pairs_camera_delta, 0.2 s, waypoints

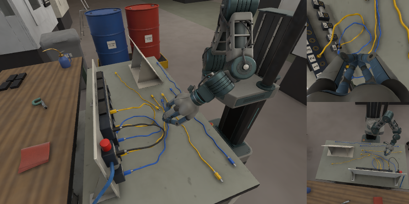R 61 70 660, -61 50 61, 40 86 -31, 0, tips 0 -9 158, 9 0 158, 0 9 158, -9 0 159. Base. Camera 632, -6 -76 -65

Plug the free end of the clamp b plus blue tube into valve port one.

position x=-10 y=+4 z=+20 rotation rx=-0.3 ry=+0.6 rz=-0.6 thumb thumb_x=+0 thumb_y=+28 thumb_z=-20 index index_x=-39 index_y=+0 index_z=-32 middle middle_x=+0 middle_y=-38 middle_z=-30 ring ring_x=+40 ring_y=+0 ring_z=-33
